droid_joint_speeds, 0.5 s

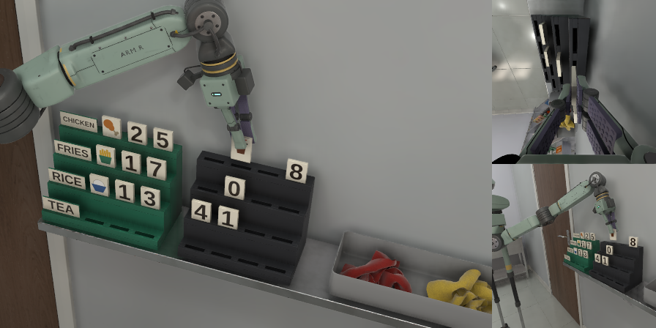R joints -27 111 81 34 -98 -96 27, 939 78 1007, 26 -10 -96, 59 81 7, 6. Torso joints 556. Camera 553 -966 1782, 29 75 -60, 95 -32 6

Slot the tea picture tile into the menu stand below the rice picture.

[-0.55, 0.04, -0.07, 0.91, -0.23, 0.09, -0.40, 1.00, 0.000]
